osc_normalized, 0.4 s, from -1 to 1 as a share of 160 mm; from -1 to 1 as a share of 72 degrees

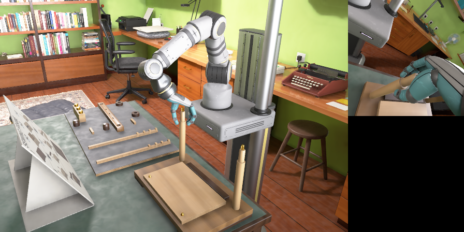R 367 208 188, 1 0 -100, -89 46 -1, 27, tips 12 20 104, 20 59 105, 5 59 105. Base. Camera 829 972 620, -44 -79 -42, -87 49 0

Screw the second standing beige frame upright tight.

[0.005, 0.006, -0.004, -0.002, 0.002, 0.405, 0.58, 0.006, 0.033, 0.000, 0.000, -0.033, 0.000, 0.000, -0.032, 0.000, 0.000, 0.000, 0.000]
